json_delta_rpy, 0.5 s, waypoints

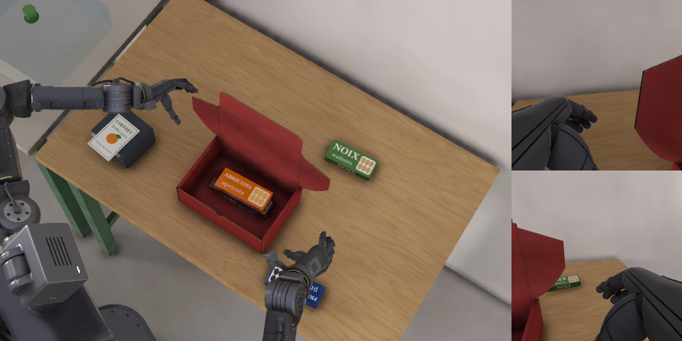R 602 -140 169, 20 62 -76, 98 -18 12, 81, tips 13 -9 103, 18 87 105, 3 87 106, -10 88 103, -24 86 86. L 562 340 130, 40 -50 -77, -83 -56 -6, 81, tips 13 8 104, 18 -87 105, 3 -87 105, -10 -87 102, -23 -85 87. Base. Camera 161 -567 1905, 23 34 -91, 84 -54 1

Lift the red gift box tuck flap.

{"right": {"position": {"x": -0.2, "y": 0.6, "z": 0.2}, "rotation": {"roll": 0.1, "pitch": 0.0, "yaw": 0.0}, "thumb": {"thumb_x": 0.1, "thumb_y": -0.1, "thumb_z": 0.0}, "index": {"index_x": 0.0, "index_y": -0.2, "index_z": 0.3}, "middle": {"middle_x": 0.0, "middle_y": 0.3, "middle_z": -0.1}, "ring": {"ring_x": 0.1, "ring_y": -0.5, "ring_z": 0.0}, "little": {"little_x": -0.1, "little_y": -0.3, "little_z": 0.0}}, "left": {"position": {"x": -0.1, "y": 0.6, "z": -0.1}, "thumb": {"thumb_x": 0.1, "thumb_y": -0.6, "thumb_z": 0.5}, "index": {"index_x": -0.1, "index_y": -0.3, "index_z": 0.2}, "middle": {"middle_x": 0.0, "middle_y": 0.5, "middle_z": 0.0}, "ring": {"ring_x": 0.0, "ring_y": 0.5, "ring_z": 0.0}, "little": {"little_x": -0.3, "little_y": -1.3, "little_z": -0.7}}, "base": {"forward": -9.2, "left": -42.5, "turn_left": 6.2}}
